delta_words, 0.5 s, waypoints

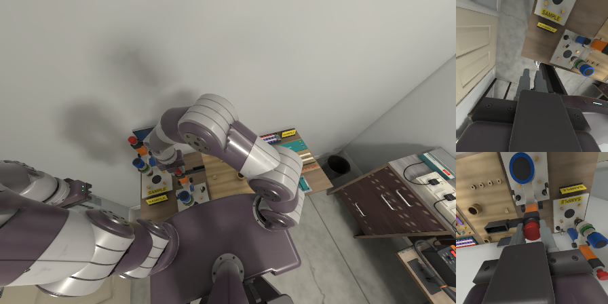R -220 615 277, 0 100 0, -96 0 -27, 32. L -436 510 109, 0 100 1, 91 0 41, 13. Base. Camera 926, 0 86 52, 100 0 0

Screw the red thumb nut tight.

R left 1 cw 63 tipleft 1 close 31 L left 1 tipaway 0 B500500500
